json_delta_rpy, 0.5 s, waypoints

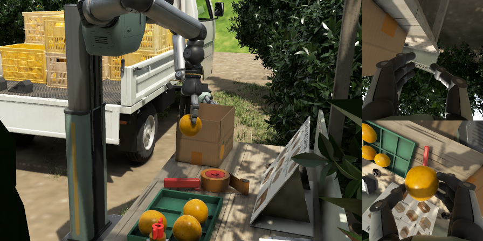R 493 -310 260, 6 -25 -97, -48 84 -24, 67, tips 0 -44 145, 23 36 147, 0 41 147, -23 33 146. L 456 328 127, 77 -44 -46, 39 90 -22, 32, tips 0 25 144, 23 -23 146, 0 -24 147, -23 -24 146. Base. Camera 891 -1725 683, -28 92 -28, 95 30 3

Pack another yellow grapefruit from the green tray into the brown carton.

{"right": {"position": {"x": -2.9, "y": 183.8, "z": 38.7}, "rotation": {"roll": -6.5, "pitch": -1.3, "yaw": -1.6}, "grip": 0.42, "thumb": {"thumb_x": 0.0, "thumb_y": 22.0, "thumb_z": -3.8}, "index": {"index_x": 0.0, "index_y": -12.5, "index_z": -2.2}, "middle": {"middle_x": 0.0, "middle_y": -18.0, "middle_z": -2.9}, "ring": {"ring_x": 0.0, "ring_y": -6.0, "ring_z": -1.0}}, "left": {"position": {"x": -0.4, "y": 0.9, "z": -0.2}, "thumb": {"thumb_x": 0.0, "thumb_y": -0.2, "thumb_z": 0.2}, "index": {"index_x": 0.0, "index_y": -0.1, "index_z": -0.1}, "middle": {"middle_x": 0.0, "middle_y": -0.1, "middle_z": -0.1}, "ring": {"ring_x": 0.0, "ring_y": -0.1, "ring_z": -0.1}}, "base": {"forward": -0.1, "left": -0.1, "turn_left": 0.0}}
